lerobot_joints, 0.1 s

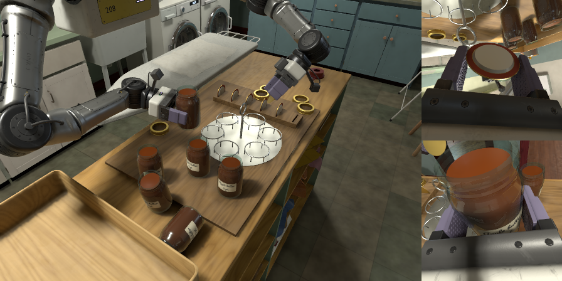R joints 38 43 -97 130 -48 -75 -87, 382 -95 199, 94 29 -17, 29 -96 0, 72. L joints 71 30 -86 70 120 -79 58, 555 114 219, -40 -55 -73, 51 -80 32, 62. Torso joints 601. Base. Camera 837 -653 658, -43 65 -62, 83 56 0
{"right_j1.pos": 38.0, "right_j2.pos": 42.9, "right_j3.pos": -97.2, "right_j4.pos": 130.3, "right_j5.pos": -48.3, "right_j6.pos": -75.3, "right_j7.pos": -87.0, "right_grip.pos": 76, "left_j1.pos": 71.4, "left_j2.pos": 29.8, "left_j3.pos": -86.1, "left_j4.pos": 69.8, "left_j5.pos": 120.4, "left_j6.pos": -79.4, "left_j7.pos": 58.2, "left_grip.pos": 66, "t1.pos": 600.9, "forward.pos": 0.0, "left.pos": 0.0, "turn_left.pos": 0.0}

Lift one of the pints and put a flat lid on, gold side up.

{"right_j1.pos": 40.9, "right_j2.pos": 41.5, "right_j3.pos": -92.6, "right_j4.pos": 124.2, "right_j5.pos": -43.1, "right_j6.pos": -73.6, "right_j7.pos": -85.4, "right_grip.pos": 64, "left_j1.pos": 70.4, "left_j2.pos": 26.3, "left_j3.pos": -82.9, "left_j4.pos": 68.4, "left_j5.pos": 126.7, "left_j6.pos": -80.5, "left_j7.pos": 64.6, "left_grip.pos": 54, "t1.pos": 601.0, "forward.pos": 0.0, "left.pos": 0.0, "turn_left.pos": 0.0}
